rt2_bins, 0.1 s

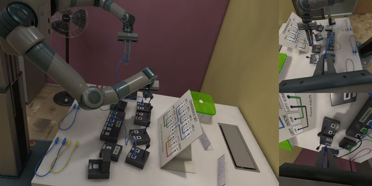R 698 53 193, 11 57 -82, -99 3 -11, 11. L 558 220 347, 8 -56 -82, -100 -8 -4, 11. Base. Camera 506 -1199 949, 10 86 -51, 99 -3 15

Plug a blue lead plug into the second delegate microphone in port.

0 127 129 111 127 131 125 255 134 128 112 128 128 128 254 128 128 128
